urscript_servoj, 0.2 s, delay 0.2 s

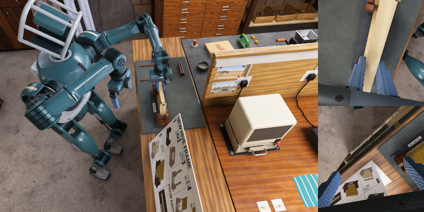R joints 132 26 -99 95 -51 97 -112, 388 -80 334, 0 0 -100, 0 100 0, 110. L joints 112 33 -103 92 -72 89 -6, 484 144 191, 0 0 -100, -88 -47 0, 19. Torso joints 405. Base. Camera 745 -588 1045, -21 57 -79, 94 35 0
servoj([2.3116, 0.4599, -1.7267, 1.6570, -0.8974, 1.6990, -1.9534]) # right
rq_move(0) # right
servoj([1.9566, 0.5780, -1.7965, 1.6017, -1.2523, 1.5579, -0.0989]) # left
rq_move(210) # left
set_torso([0.405])
set_base([0.000, 0.000, 0.0000])

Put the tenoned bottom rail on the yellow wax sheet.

servoj([2.3133, 0.4583, -1.7256, 1.6514, -0.8956, 1.7031, -1.9556]) # right
servoj([1.9523, 0.5768, -1.8291, 1.6117, -1.2559, 1.5211, -0.0985]) # left
rq_move(255) # left
set_torso([0.403])
set_base([0.000, 0.000, 0.0001])
